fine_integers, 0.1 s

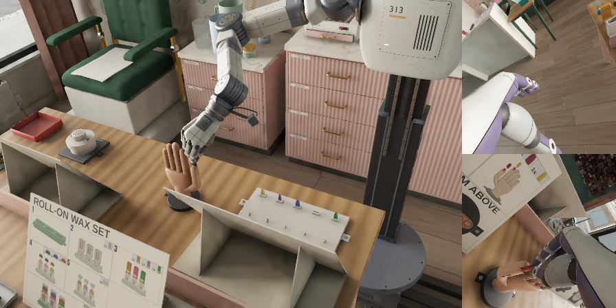R 575 -449 187, 12 -35 -93, 98 -10 16, 0, tips 15 42 124, 16 54 125, 7 45 63, -10 42 56, -22 42 51. L 450 250 430, 0 0 -100, -94 -34 0, 96, tips 15 12 123, 21 -106 124, 4 -106 125, -13 -107 122, -28 -104 102. Base. Camera 1269 137 913, -65 -43 -62, -50 86 -8
57528,-44912,18721,20938,18420,-1997,0,1452,4178,12445,1623,5421,12536,678,4472,6334,-993,4242,5600,-2170,4153,5126,45028,25034,43027,-25738,17997,28,9600,1503,1197,12309,2111,-10564,12424,397,-10618,12530,-1256,-10691,12154,-2816,-10436,10223,0,0,0

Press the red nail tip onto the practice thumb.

57457,-44965,18338,20928,18415,-1987,0,1662,5231,12043,1793,4464,12194,675,4412,6383,-1004,4265,5565,-2104,4068,5207,44983,25005,43053,-25733,17997,25,9600,1501,1196,12309,2112,-10564,12424,397,-10617,12530,-1257,-10691,12154,-2817,-10436,10223,0,-9,0
